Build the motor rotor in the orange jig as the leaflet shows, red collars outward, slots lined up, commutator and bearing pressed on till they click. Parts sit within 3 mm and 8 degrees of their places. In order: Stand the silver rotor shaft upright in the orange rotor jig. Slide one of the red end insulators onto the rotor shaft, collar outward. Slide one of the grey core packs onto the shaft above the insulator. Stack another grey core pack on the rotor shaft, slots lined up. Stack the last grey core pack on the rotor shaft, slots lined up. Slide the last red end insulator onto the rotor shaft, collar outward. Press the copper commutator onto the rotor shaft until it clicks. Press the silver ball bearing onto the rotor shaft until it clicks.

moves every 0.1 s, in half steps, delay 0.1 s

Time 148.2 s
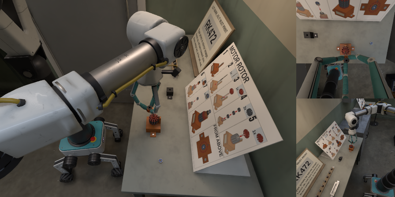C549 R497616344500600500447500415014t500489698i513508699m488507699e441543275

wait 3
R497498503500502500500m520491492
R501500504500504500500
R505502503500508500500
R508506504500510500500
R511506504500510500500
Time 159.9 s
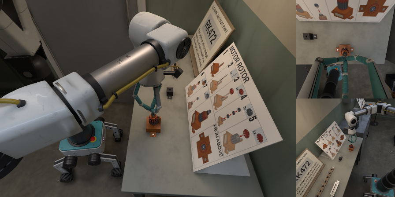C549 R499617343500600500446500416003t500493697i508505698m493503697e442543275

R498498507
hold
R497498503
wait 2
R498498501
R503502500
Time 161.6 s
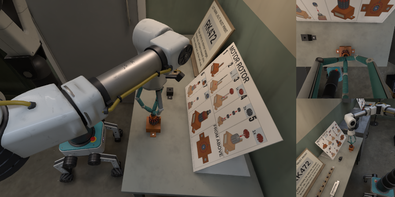C549 R500621344500600500446500416003t500493697i508505698m493503697e443545277

hold
hold
hold
R497504503
R497512503
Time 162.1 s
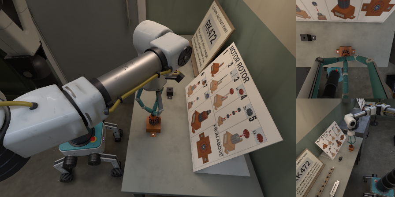C549 R500622344500600500446500416003t500493697i508505698m493503697e443545277

R498516504
R497518503
R498520501
hold
R497512500
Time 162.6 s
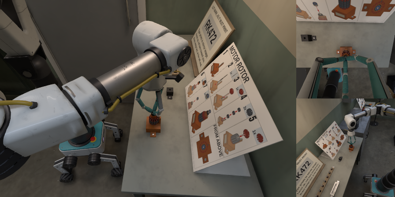C549 R501622345501600500446501416003t500493697i508505697m493503697e443545277

R497504500
R497498500
R496494501498502501500
R496494501500512500500
R497494503500524500500
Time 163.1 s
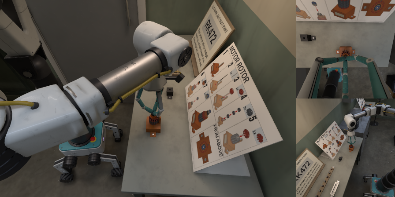C549 R501622344500600500446500416003t500493697i508504697m493503697e443545277

R497494503500530500500
R497494503500530500500
R497496503500522500500
hold
hold
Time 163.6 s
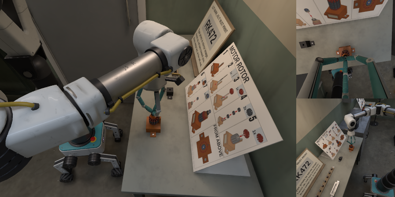C549 R500622344500600500432500426003t500493697i508504697m493503697e443546277

hold
hold
R498494504t500512496i482490492
R498490504t500506498i489494495m511495495
R498484504t500493501i502501500m497502500
R497476503t500485502i512507502m488508502
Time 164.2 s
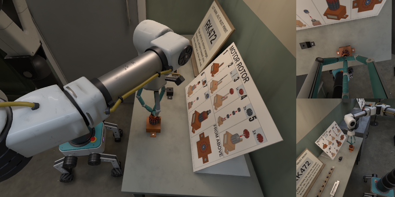C549 R501621344500600500431500427003t500492697i508504697m493503697e443545277

R497466503t500483503i514508503m486509503
R497458500t500490502i511506502m489507502
R498460501i503502500m496502500
R498470501t500501500
R497480503t500501500
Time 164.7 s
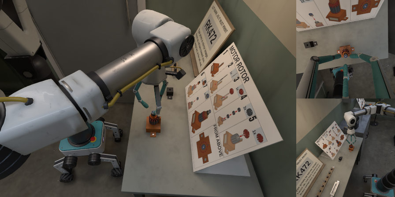C549 R501615344500600500432500427035t500476700i520511699m479512699e443544277

hold
hold
hold
R498496501
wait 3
R497494503499500496500t500497499i503502500m498502500
R494490502498498488500t500491499i508504500m493504500
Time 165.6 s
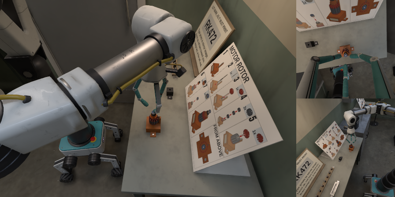C549 R500614344500600500432500427034t500477700i520511699m479512699e443543277

R493480503497496477500t500487500i511506500m490506500
R490472503495494465500
R488466502494492458500
R487464503493492454500t500499500
R487462503494490451500
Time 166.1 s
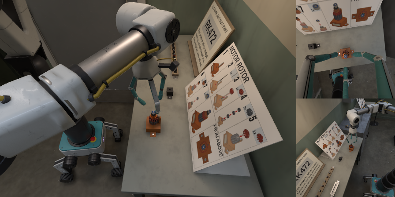C549 R501610344515599498434509425059t500464700i531518699m469518699e439541273

R487462503494490451500
R487464503492490449500
R487464503492492449500
R488466504492492449500
R488464504494492451500
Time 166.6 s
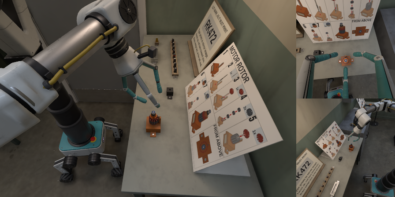C549 R501603344547588496445525421059t500463699i531518699m469518699e431538267

R488466504494490451500e453486471
R490466503494490451500e454492475
R490470503495492455500e460494479
R491474505495492463500
R493482503496496473500
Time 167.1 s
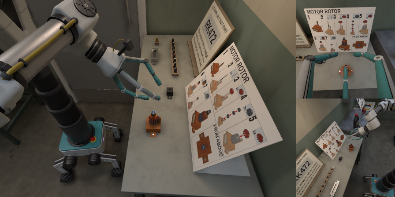C549 R501596344573568496460538417059t500463699i531518699m469518699e424537263

R495488504
R497492503
hold
hold
hold
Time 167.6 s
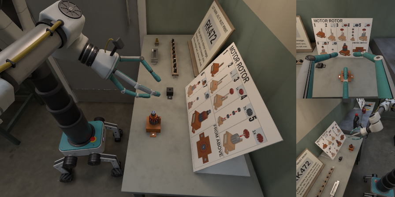C549 R501593344581559496466541415059t500463699i531518699m469518699e422538262

hold
hold
hold
hold
hold
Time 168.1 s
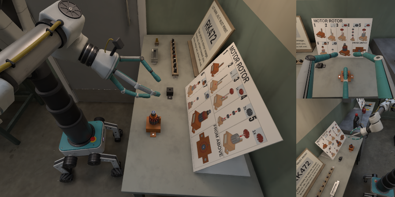C549 R501593344581559496466541415059t500463699i531518699m469518699e422538262

hold
hold
hold
hold
hold
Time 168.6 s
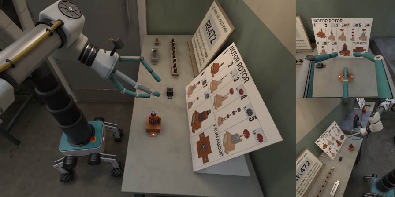C549 R501593344581559496466541415059t500463699i531518699m469518699e422538262

done
